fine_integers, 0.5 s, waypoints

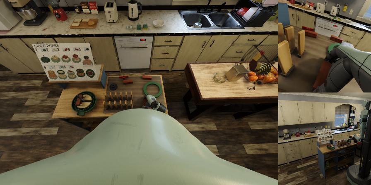R 483 -41 863, 1 34 -94, 100 -4 0, 97, tips 19 -2 149, 28 113 150, 5 114 150, -16 111 145. Base. Camera 97 2 1743, 50 1 -87, 3 -100 0
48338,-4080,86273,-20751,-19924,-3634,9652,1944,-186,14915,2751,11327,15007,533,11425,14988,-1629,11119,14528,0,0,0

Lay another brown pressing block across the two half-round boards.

48302,-3549,88431,-20751,-19921,-3633,7942,2053,3581,14846,2687,9080,15091,528,10274,14986,-1629,10932,14529,3,0,1
